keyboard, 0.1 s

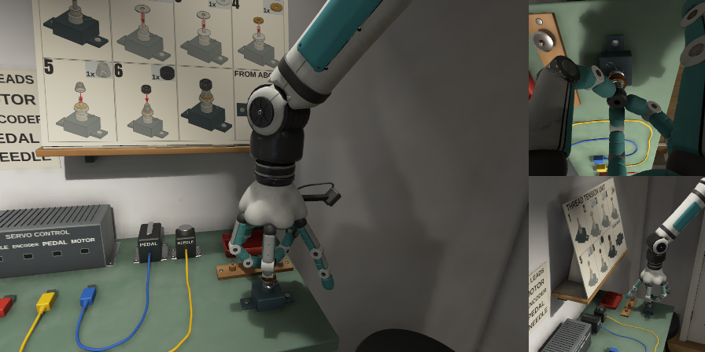R 23 296 428, 0 100 -1, -66 0 -75, 16, tips 0 -16 132, 92 -30 144, 10 13 132, -9 13 133, -95 -31 143. Camera 368, 2 31 95, 100 -5 0

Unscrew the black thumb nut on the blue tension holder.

> q11 x15 index -1 0 1
